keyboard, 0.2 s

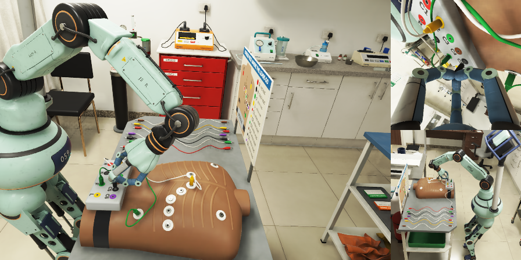R -187 479 534, -70 71 -9, 40 28 -87, 0, tips 0 -9 133, 6 3 131, -7 6 133. Base. Camera 631, 3 50 86, 100 -6 0

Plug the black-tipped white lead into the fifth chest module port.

> f1 x1 thumb 0 2 -1 index -2 0 -1
